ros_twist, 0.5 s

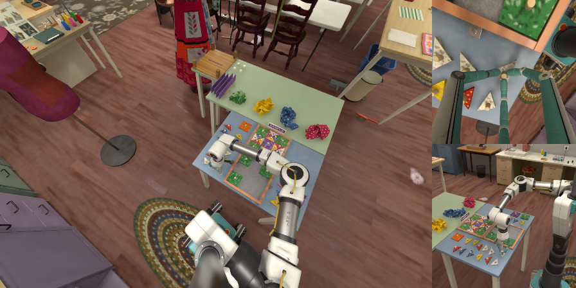R 331 263 23, 0 0 -100, -100 -3 0, 15, tips 0 -15 198, 11 7 198, -12 7 198. Base. Camera 88 43 1035, 33 31 -89, 68 -73 -1

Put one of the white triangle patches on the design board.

twist: {linear: {x: 0.001, y: 0.000, z: -0.001}, angular: {x: 0.00, y: 0.00, z: 0.00}}
gripper: {position: 0.000}
thumb: {thumb_x: 0.000, thumb_y: 0.002, thumb_z: 0.001}
index: {index_x: -0.002, index_y: -0.002, index_z: 0.001}
middle: {middle_x: 0.003, middle_y: -0.001, middle_z: 0.002}
cmd_vel: {linear: {x: 0.000, y: 0.000}, angular: {z: 0.000}}
